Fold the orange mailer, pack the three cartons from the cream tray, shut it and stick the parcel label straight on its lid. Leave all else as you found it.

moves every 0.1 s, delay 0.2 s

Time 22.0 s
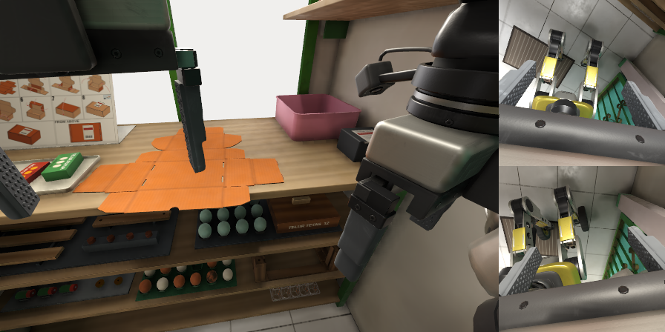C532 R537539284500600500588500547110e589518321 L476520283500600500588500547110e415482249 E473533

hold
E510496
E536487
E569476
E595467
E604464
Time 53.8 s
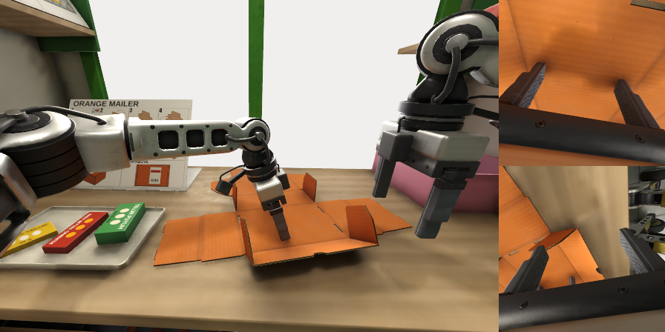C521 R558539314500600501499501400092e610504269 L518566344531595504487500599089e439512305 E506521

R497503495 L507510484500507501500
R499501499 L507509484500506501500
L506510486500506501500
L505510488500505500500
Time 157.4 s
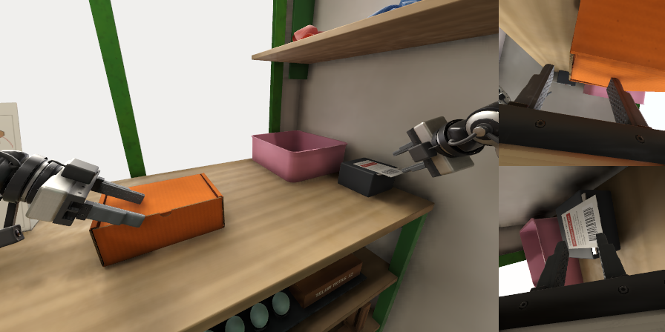C521 R599539372503559581531577444036e621551276 L452545327572557538453499588069e386521239 E476521

hold
hold
R500503504
R500506507
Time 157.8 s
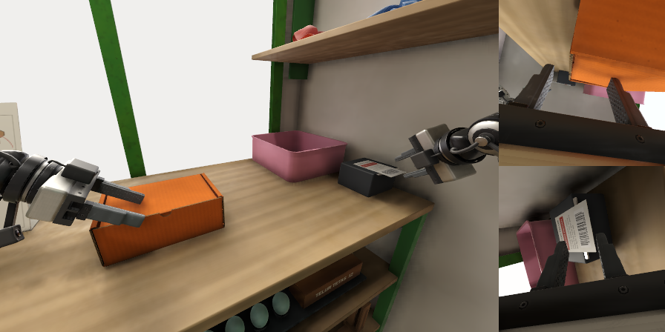C521 R600541372503559581531577443036e621553274 L452545327572557539453499588069e386521239 E476521

R501509510500501500500
R501510512
R500510513
R500509513
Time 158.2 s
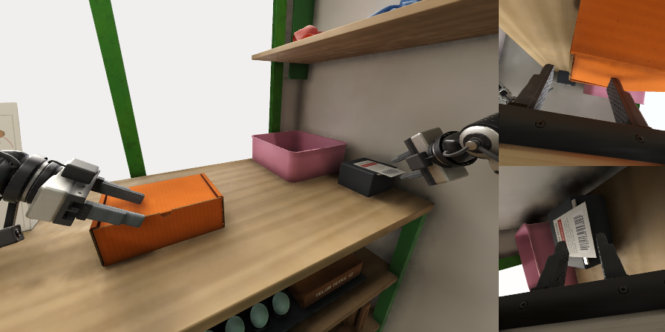C521 R600545376504559581530576443036e621551275 L452545327572557539453499588069e386521239 E476521

R500507510
R501505507
R500503503500500501500
R500501501500500501464
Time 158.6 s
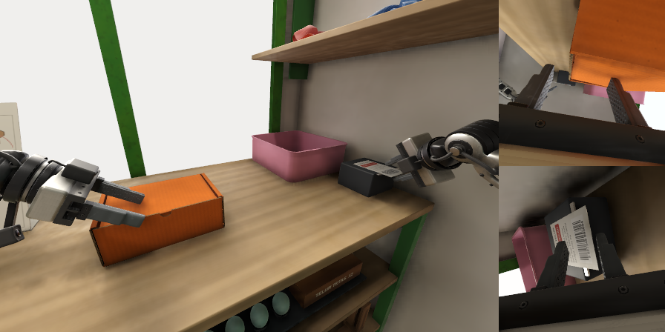C521 R600548380504559581530576443036e621550276 L452545327572557539453499588069e386521239 E476521

R500497500500500500500
R500493501
R499501502
R500504500
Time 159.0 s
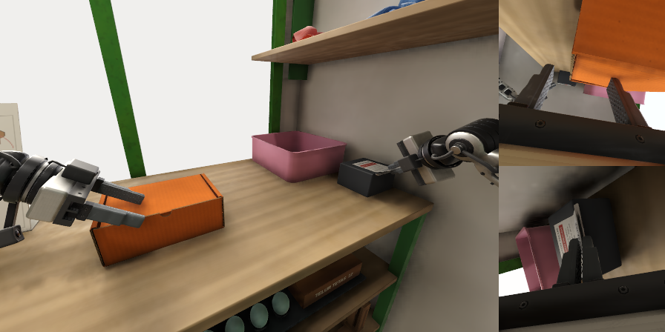C521 R601545381503557582530578445002e622549277 L452546327572557539453499588069e386521239 E476521

hold
hold
R500498500 L496491498
R500492500 L489481496
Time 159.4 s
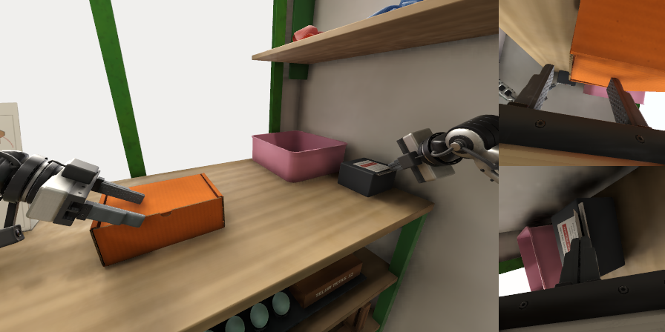C521 R600545381503557582530578444000e621548277 L452545327572557539453499588069e386521239 E476521

R499487501e499495506 L477477493498500503500
R499487501e498495508 L466482490497499506497
R500486501 L461487489496499508500
R499485501 L459491489495499509500
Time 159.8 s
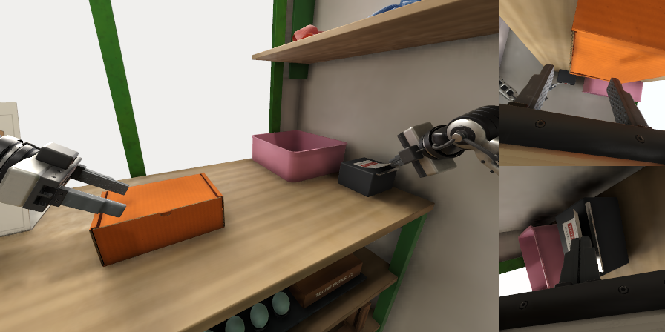C521 R600541381503559581530577443000e621547279 L445538324570560537453500588068e385519237 E476521

R498478503 L459492489495499510500
R495472503 L460492489495500509500
R482472494 L468494491496500507500e501491494
R470476485 L478497494497499505500
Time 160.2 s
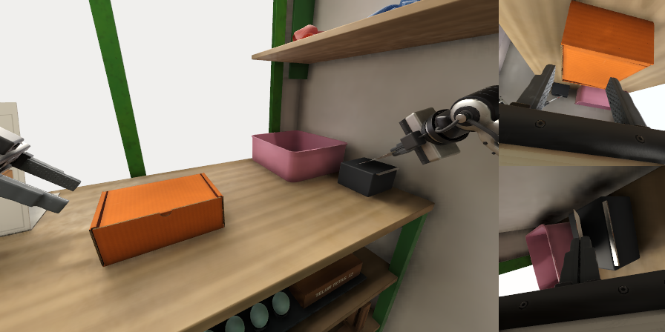C521 R600533382503559581530577443000e620542282 L427534319561572534452500588066e384515232 E476521

R462484478 L489498497
R459492475 L497499499500500501500
R457496475
R455497478
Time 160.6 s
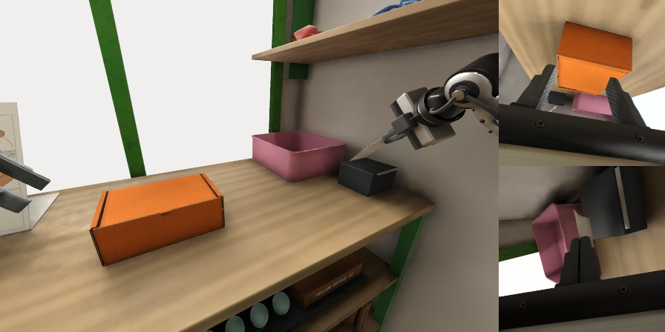C521 R586524374503559581530577443000e619536285 L419532316557576531451500587066e385512230 E476521

R453498484
R451500489
R450500492
R450500493
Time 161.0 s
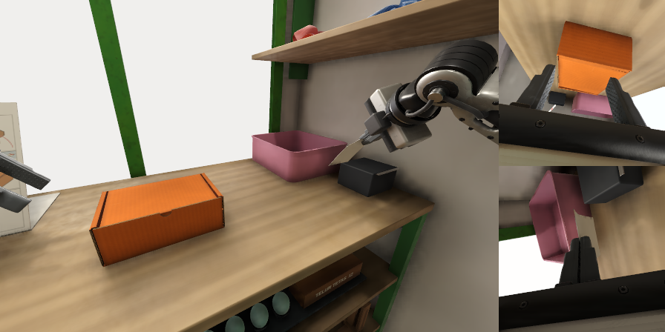C521 R566522365504559581530577443000e617530289 L419532316556576531451500587066e385512230 E476521

R450500494500499500500e478466519
R450500494e475465518
R450499494e470466519
R449500494e465468519
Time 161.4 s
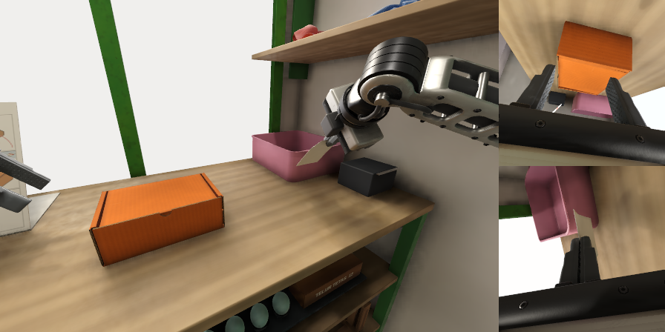C521 R544522362504559581530576443000e609516298 L419532316556576531451500587066e385512230 E476521

R450500494500499501500e462469516
R450500494e460472514
R450500493e457476513
R450500494e455480512
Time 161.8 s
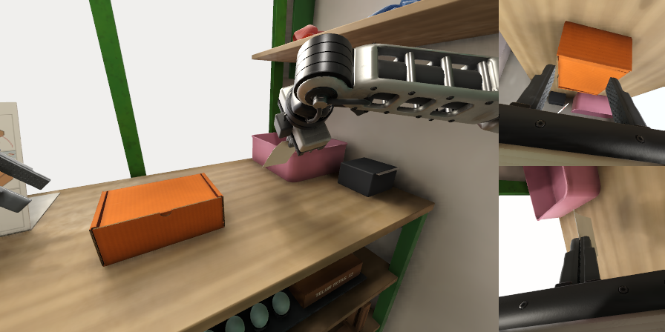C521 R522522359503559581530577443000e593501305 L419532316556576531451500587066e385512230 E476521

R450500494500499500500e454483510
R450500494e453486507
R450500494
R450500493
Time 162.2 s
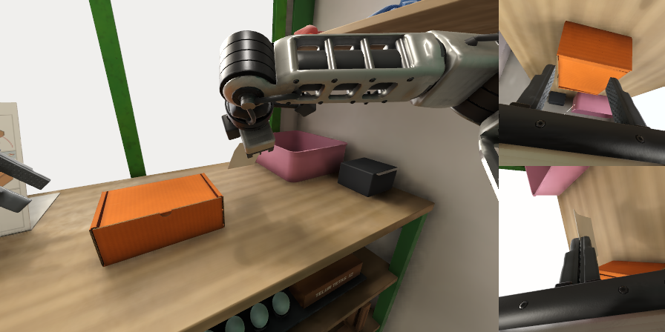C521 R499522355503559581531577443000e573492310 L419532316556576531451500587066e385512230 E476521

R451500492 L500500500
R451500492500499500500
R451499491
R452500491
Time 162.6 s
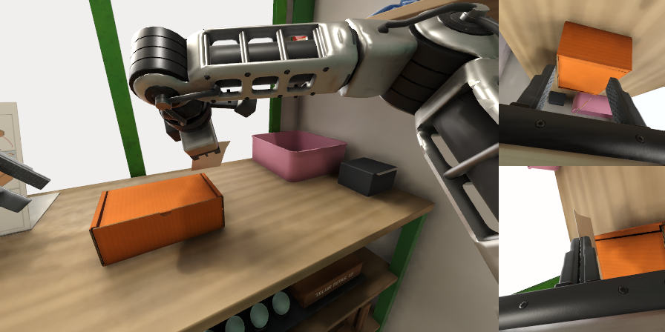C521 R475522352503559581531576443000e545488311 L419532316556576531451500587066e385512230 E476521

R462500493
R475500495
R488499497
R496500499
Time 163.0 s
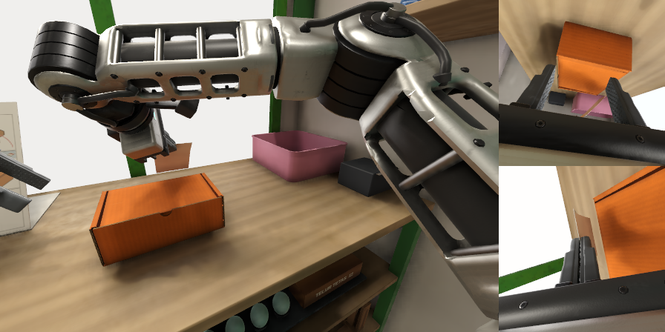C521 R459522348503559581531576443000e531489308 L419532316556576531451500587066e385512230 E476521

hold
hold
hold
hold
hold
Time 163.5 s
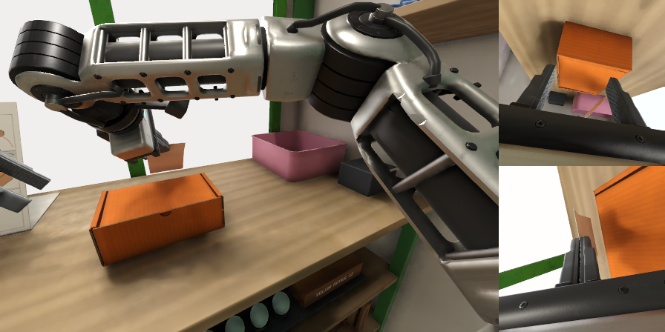C521 R457522348502559581531577444000e528489307 L419532316556576531451500587066e385512230 E476521

R501500501
hold
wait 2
R502511493
R504521487
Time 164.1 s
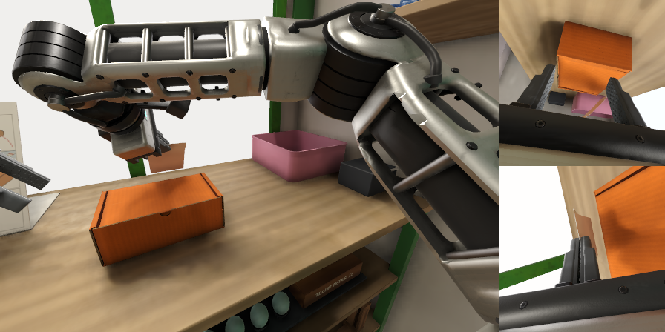C521 R457522348502559581531577444000e528489307 L419532316556576531451500587066e385512230 E476521

R505520487
R504515491
R504513493
R504513494
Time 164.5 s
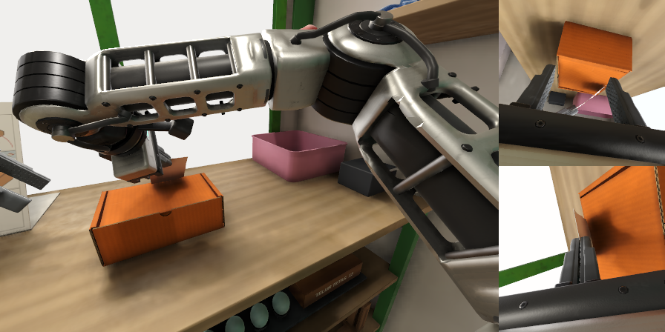C521 R459529343502559581531577444000e529490308 L419532316556576531451500587066e385512230 E476521

R503512494
R503512494e500500500
R503513495
R502513495
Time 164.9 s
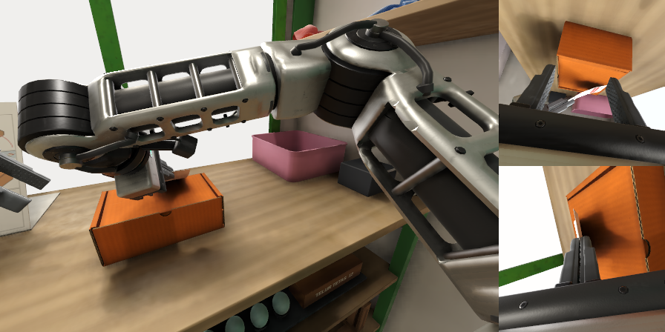C521 R461535341502559581531577444000e530491309 L419532316556576531451500587066e385512230 E476521

R502512496
R502511497
R501510498
R501508499
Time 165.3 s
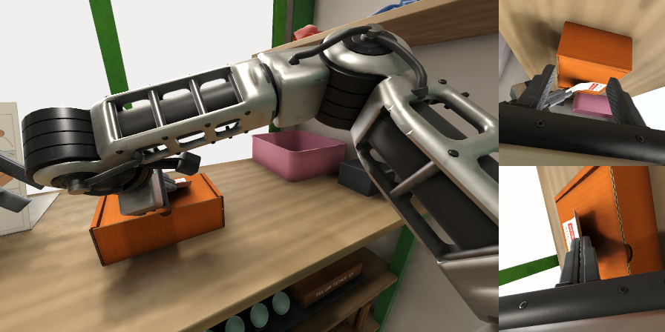C521 R462540339502559581531577444000e529492310 L419532316556576531451500587066e385512230 E476521

R500505499
R500504499
hold
R500501499499500500514
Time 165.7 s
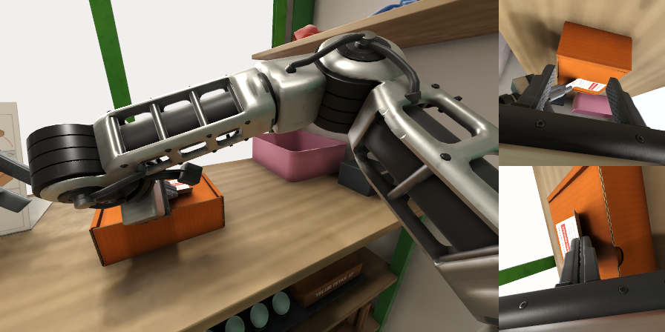C521 R462543338502559581531577444000e529493311 L419532316556576531451500587066e385512230 E476521

R501500499
R501497499
hold
hold
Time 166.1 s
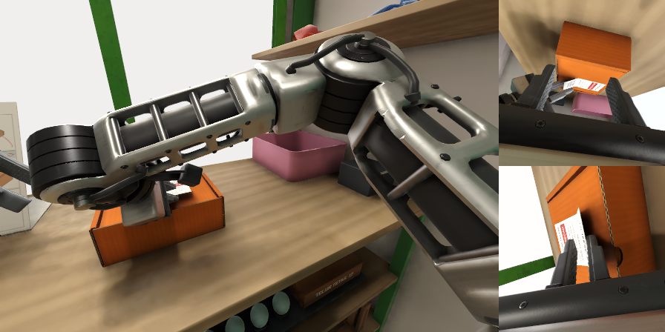C521 R462543338502559581531576443014e529493311 L419532316556576531451500587066e385512230 E476521

hold
R505491493
R511482488
R520476496
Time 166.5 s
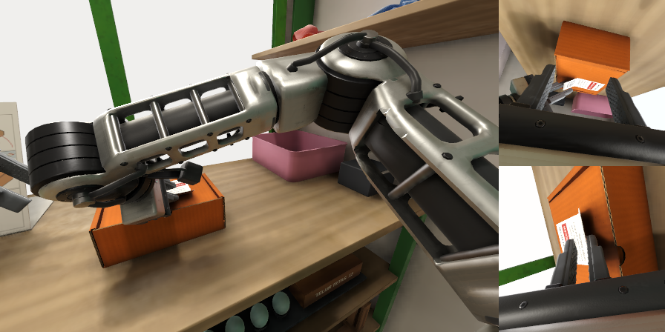C521 R462543337502559580531576443015e529493311 L419532316556576531451500587066e385512230 E476521

R528475508500500500505
R533476517
R532479522500500500516
R530486528
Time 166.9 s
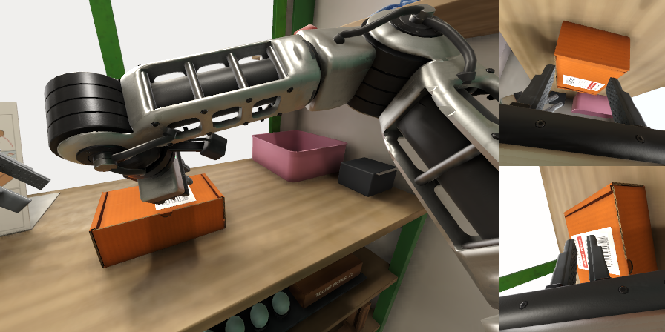C521 R472532338502559581531576443015e539488310 L419532316556576531451500587066e385512230 E476521

R529493533500500500527 L501500502
R529496535e531506503 L509502507
R529496534501500499509 L518503513
R529496534 L526504519
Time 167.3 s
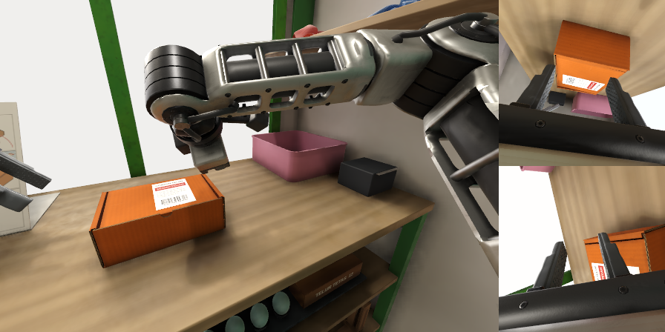C521 R486527351501559580531576443042e555489312 L419532317556576532451500587066e385512231 E476521

R528497533500501500500 L530504523
R522497527 L532505524
R514498518 L532505523
R507499509 L532504523500500500500
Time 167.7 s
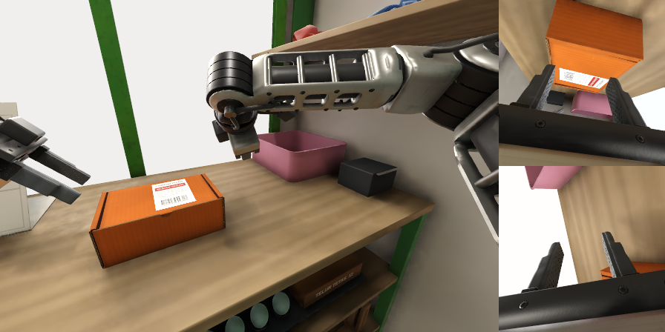C521 R498525366502559581531576443051e567493313 L431534326556577531451500587066e388511238 E476521

L532504524e521494525
L532505524
L532505524
L531508523
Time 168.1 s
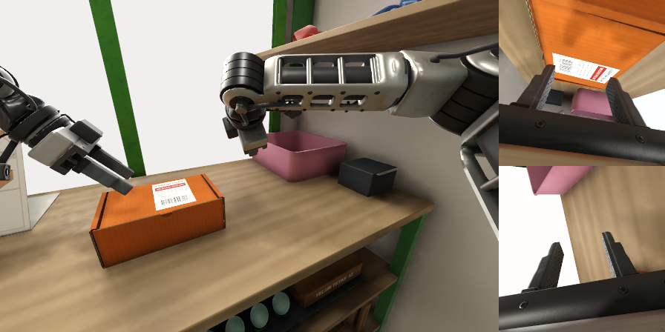C521 R500525369502559581531576443051e570495314 L445536337556577531452500588066e396510250 E476521

L528511521
L517515513
L506517505
L500513500
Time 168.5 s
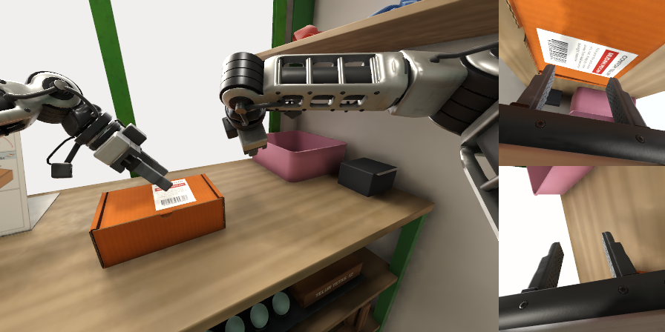C521 R500525369502559581531576443051e570495314 L458540346556577531452500588066e406510260 E476521

L499509500
L500507500
L500507500
L500508500499500501500
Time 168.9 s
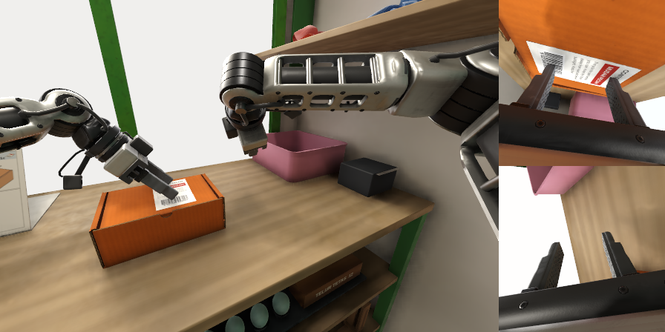C521 R500525369502559581531577443051e570495314 L458545347556576531451500587065e406513262 E476521

hold
hold
hold
hold
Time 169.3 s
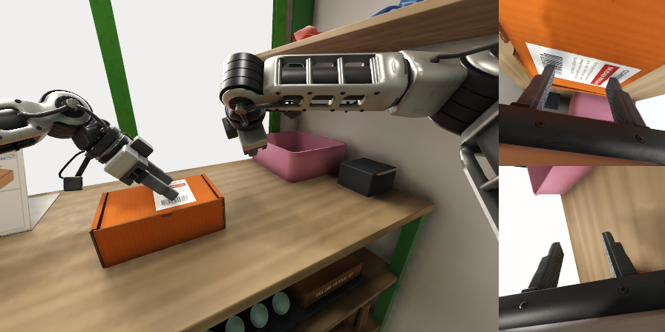C521 R500525369502559581531577443051e570495314 L458545347556576533451498587065e406513261 E476521

R499501501
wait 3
L498493497
L494479492
L486469482
L477471471
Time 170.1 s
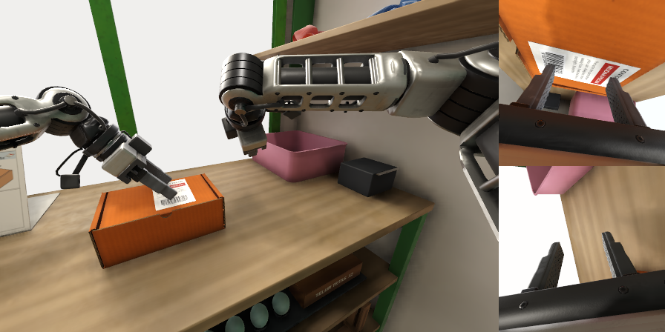C521 R500525369502559581531576443051e570495314 L458543346556577532451499587066e406512261 E476521

L471479465e474489467
L468485462
L467488461
L467489461
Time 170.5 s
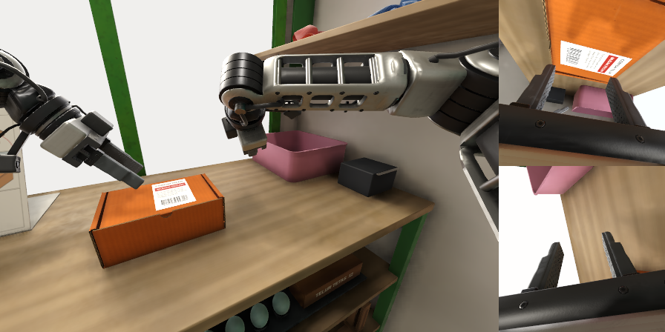C521 R500525369502559581531577443051e570495314 L447532333556577532451500587066e398507251 E476521

L467490461
L468490462
L475492469
L483494479
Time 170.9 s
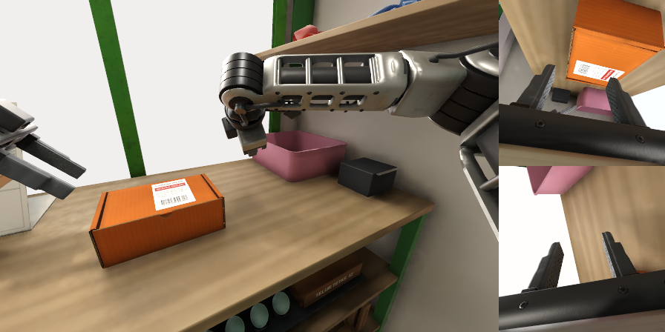C521 R500525369502559581531577443051e570495314 L431527314556577532451500587066e386509230 E476521

L492497490
hold
hold
L499500500
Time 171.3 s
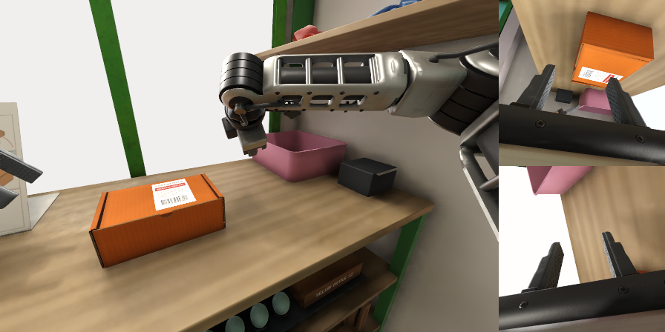C521 R500525369502559581531576443051e570495314 L427525308556577531451500587066e384510225 E476521

L499500500e501497499
hold
hold
hold
hold
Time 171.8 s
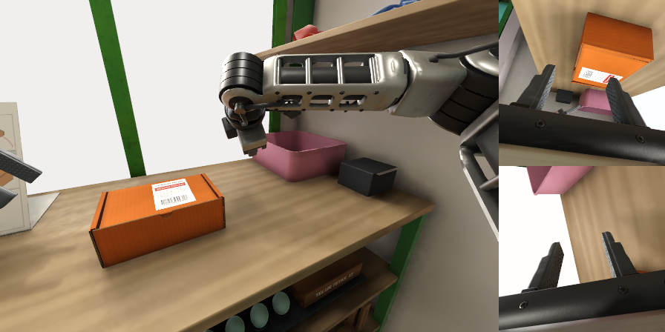C521 R500525369502559581531576443051e570495314 L427525308556577531451500587066e384509225 E476521

hold
hold
hold
hold
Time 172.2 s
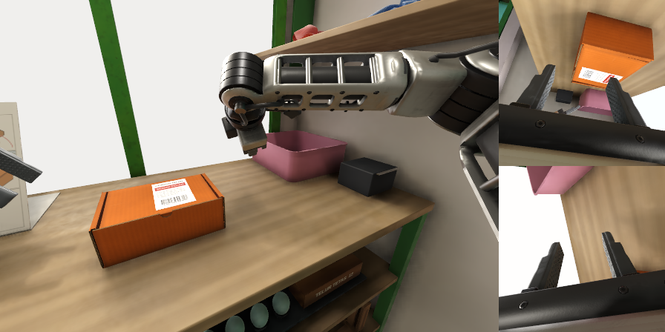C521 R500525369502559581531577443051e570495314 L427525308556577531451500587066e384509225 E476521

hold
hold
hold
hold
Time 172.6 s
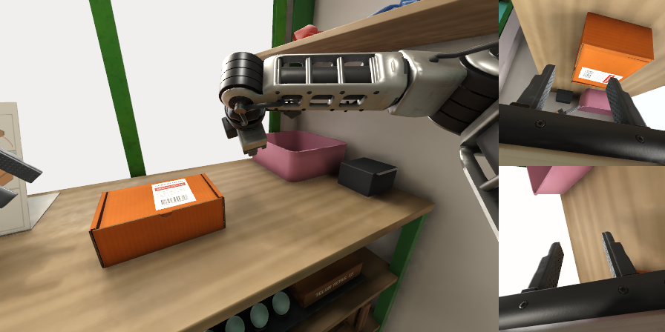C521 R500525369502559581531577443051e570495314 L427525308556577531451500587066e384509225 E476521

done
